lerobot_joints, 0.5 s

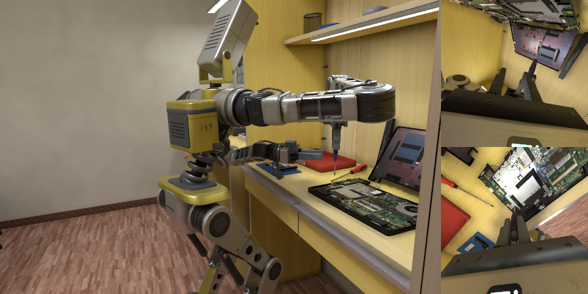R joints 100 78 -88 129 99 -98 -80, 325 -298 165, 0 0 -100, -74 -67 0, 13. L joints 32 -3 -89 108 -35 -42 62, 260 -274 140, 46 -89 0, 89 46 0, 36. Torso joints 313. Base. Camera -572 -837 399, 58 78 -22, 80 -60 -5
{"right_j1.pos": 100.1, "right_j2.pos": 77.5, "right_j3.pos": -88.3, "right_j4.pos": 128.5, "right_j5.pos": 98.8, "right_j6.pos": -97.8, "right_j7.pos": -80.3, "right_grip.pos": 12, "left_j1.pos": 32.1, "left_j2.pos": -3.1, "left_j3.pos": -89.5, "left_j4.pos": 108.2, "left_j5.pos": -34.9, "left_j6.pos": -42.1, "left_j7.pos": 62.3, "left_grip.pos": 32, "t1.pos": 313.4, "forward.pos": 0.0, "left.pos": 0.0, "turn_left.pos": 0.0}

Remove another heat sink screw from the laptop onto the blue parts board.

{"right_j1.pos": 100.0, "right_j2.pos": 47.5, "right_j3.pos": -89.7, "right_j4.pos": 120.2, "right_j5.pos": 99.6, "right_j6.pos": -93.0, "right_j7.pos": -18.5, "right_grip.pos": 0, "left_j1.pos": 32.2, "left_j2.pos": -3.0, "left_j3.pos": -89.5, "left_j4.pos": 108.2, "left_j5.pos": -34.8, "left_j6.pos": -42.0, "left_j7.pos": 62.3, "left_grip.pos": 32, "t1.pos": 313.0, "forward.pos": 0.0, "left.pos": 0.0, "turn_left.pos": 0.0}
